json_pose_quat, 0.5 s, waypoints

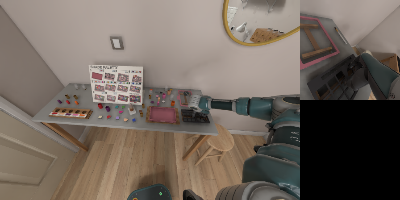R 477 -448 23, 1 1 -100, 17 -99 -1, 23, tips 15 20 124, 15 73 125, 7 43 66, -10 41 59, -22 41 53. Base. Camera 132 -23 630, 68 -15 -72, -22 -98 0
{"arm": {"position": [0.477, -0.448, 0.023], "rotation": [0.007, -0.996, -0.083, -0.005], "gripper": 0.023, "thumb": [0.015, 0.020, 0.124], "index": [0.015, 0.073, 0.125], "middle": [0.007, 0.043, 0.066], "ring": [-0.010, 0.041, 0.059], "little": [-0.022, 0.041, 0.053]}, "base": [0.000, 0.000, 0.000]}

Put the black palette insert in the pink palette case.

{"arm": {"position": [0.487, -0.408, 0.073], "rotation": [0.004, -0.962, -0.271, -0.004], "gripper": 0.009, "thumb": [0.015, 0.029, 0.123], "index": [0.016, 0.064, 0.124], "middle": [0.007, 0.044, 0.065], "ring": [-0.010, 0.042, 0.058], "little": [-0.021, 0.042, 0.052]}}
